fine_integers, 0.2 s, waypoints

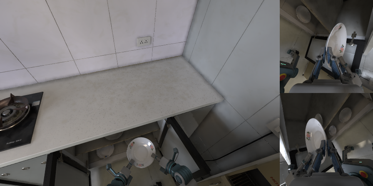R 356 -113 252, 59 52 -61, -25 -60 -76, 5. L 329 34 256, 69 -38 -62, 43 -47 77, 5. Base. Camera 146 -7 1116, 66 -4 -75, -7 -100 0
35611,-11261,25207,-22164,6311,-6038,497,32868,3350,25574,21169,9740,6671,537,0,0,0

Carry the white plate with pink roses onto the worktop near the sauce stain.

35491,-11119,27262,-22024,6356,-5941,0,32827,3186,27646,20975,9734,6606,0,-2,6,0
